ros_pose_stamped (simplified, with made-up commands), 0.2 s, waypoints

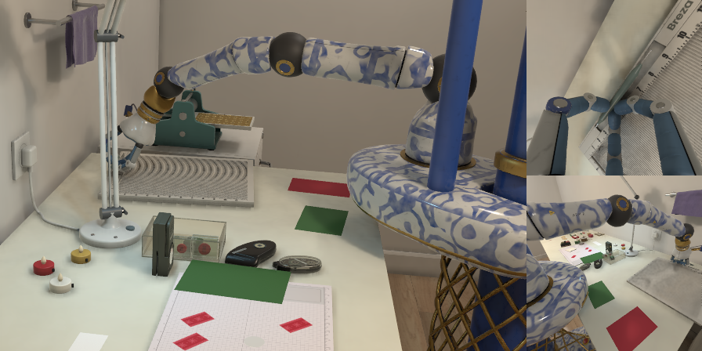R 702 407 31, 32 39 -86, -54 -67 -50, 5, tips 0 -16 133, 7 5 133, -7 4 133. Camera -860 1333 632, 70 -64 -32, -65 -75 6
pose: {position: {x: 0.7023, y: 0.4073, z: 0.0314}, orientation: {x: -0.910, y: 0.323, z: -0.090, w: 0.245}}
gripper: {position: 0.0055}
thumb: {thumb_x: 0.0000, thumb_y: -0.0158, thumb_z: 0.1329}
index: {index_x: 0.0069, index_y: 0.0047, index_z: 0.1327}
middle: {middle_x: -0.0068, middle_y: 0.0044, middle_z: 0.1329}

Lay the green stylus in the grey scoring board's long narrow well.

pose: {position: {x: 0.7024, y: 0.4074, z: 0.0270}, orientation: {x: -0.910, y: 0.322, z: -0.091, w: 0.245}}
gripper: {position: 0.0000}
thumb: {thumb_x: 0.0000, thumb_y: -0.0117, thumb_z: 0.1309}
index: {index_x: 0.0030, index_y: 0.0015, index_z: 0.1293}
middle: {middle_x: -0.0027, middle_y: 0.0013, middle_z: 0.1294}
